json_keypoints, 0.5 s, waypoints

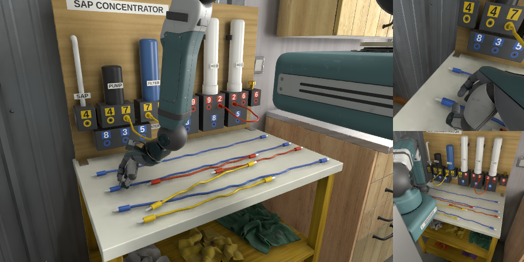R 549 332 16, 4 53 -85, 100 -7 0, 8, tips 18 31 106, 18 64 108, 6 43 74. Camera -136 478 404, 82 -48 -32, -51 -86 1
{"arm": {"points": [543.7, 268.4, 118.2, 534.7, 332.7, 16.4, 562.6, 330.6, 16.4], "thumb": [17.9, 30.6, 106.5], "index": [17.7, 63.6, 107.7], "middle": [6.3, 43.5, 74.3]}}

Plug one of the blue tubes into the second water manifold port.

{"arm": {"points": [545.3, 283.0, 97.7, 535.1, 347.2, -4.2, 563.1, 345.6, -4.1], "thumb": [17.7, 30.3, 107.0], "index": [17.6, 63.1, 107.6], "middle": [6.3, 43.3, 74.2]}}
